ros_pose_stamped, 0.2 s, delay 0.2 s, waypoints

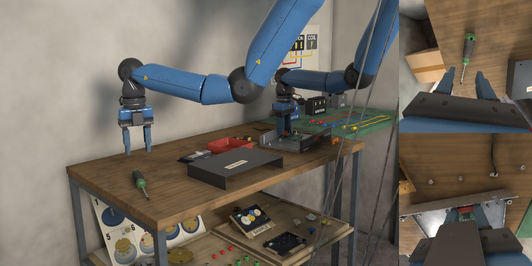R 538 -214 36, 0 0 -100, 17 -99 0, 37. L 495 502 122, 0 0 -100, -34 -94 0, 48. Base. Camera -465 1035 427, 76 -61 -24, -63 -77 -4
right_pose: {position: {x: 0.5385, y: -0.2142, z: 0.0362}, orientation: {x: 0.997, y: 0.083, z: -0.001, w: 0.000}}
right_gripper: {position: 0.0367}
left_pose: {position: {x: 0.4950, y: 0.5018, z: 0.1218}, orientation: {x: -0.985, y: 0.174, z: -0.002, w: 0.001}}
left_gripper: {position: 0.0482}
base: {forward: 0.0000, left: 0.0000, turn_left: 0.000}

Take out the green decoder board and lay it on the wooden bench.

right_pose: {position: {x: 0.5379, y: -0.2147, z: 0.0398}, orientation: {x: 0.997, y: 0.078, z: 0.001, w: 0.000}}
right_gripper: {position: 0.0271}
left_pose: {position: {x: 0.4951, y: 0.5020, z: 0.1216}, orientation: {x: -0.985, y: 0.174, z: -0.002, w: 0.001}}
base: {forward: 0.0004, left: 0.0000, turn_left: -0.001}
